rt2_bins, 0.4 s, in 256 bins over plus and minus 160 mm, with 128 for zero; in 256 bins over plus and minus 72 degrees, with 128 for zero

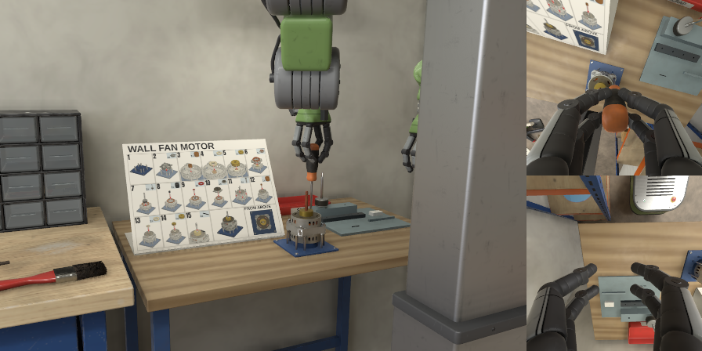R 458 -403 206, 0 0 -100, 0 100 0, 48, tips 19 -32 146, 18 32 147, -18 32 147, -18 -32 147. L 562 -105 235, 0 0 -100, 22 -98 0, 8, tips 19 13 146, 18 -11 146, -18 -11 146, -18 12 146. Base. Camera -519 538 423, 89 -41 -19, -42 -91 1

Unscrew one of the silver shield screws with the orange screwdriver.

0 128 128 128 128 128 128 159 128 128 128 128 128 128 128 128 128 128 128 128 128 128 128 128 128 190 255 128 128 128 128 128 128 128 128 128 128 128 128 128 128 128
